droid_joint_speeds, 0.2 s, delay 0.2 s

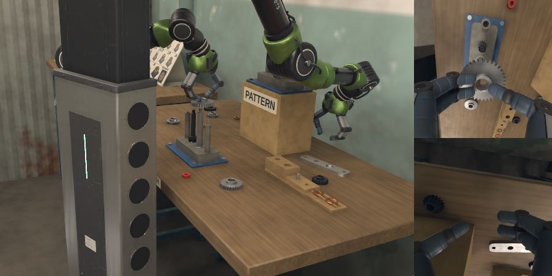R joints 11 28 55 43 -93 89, 598 -235 46, -13 9 -99, -15 -99 -7, 40, tips 0 -29 129, 12 28 130, -12 28 130. L joints -60 -24 139 -25 -84 -143, 256 17 184, 0 0 -100, 95 -32 0, 17, tips 0 16 128, 12 -18 131, -12 -18 131. Torso joints 761. Base. Camera -767 -892 529, 72 62 -32, 66 -75 3

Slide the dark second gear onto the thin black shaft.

[-0.26, 0.18, -0.34, 0.04, 0.29, 0.07, 0.68, 0.000, 0.000, 0.000, 0.000, 0.000, 0.000, 0.000, 0.000, 0.000, -0.04, -0.02, 0.00, -0.01, 0.01, 0.01, 0.98, 0.000, 0.000, 0.000, 0.000, 0.000, 0.000, 0.000, 0.000, 0.000, 0.000, 0.000, 0.000, 0.00]
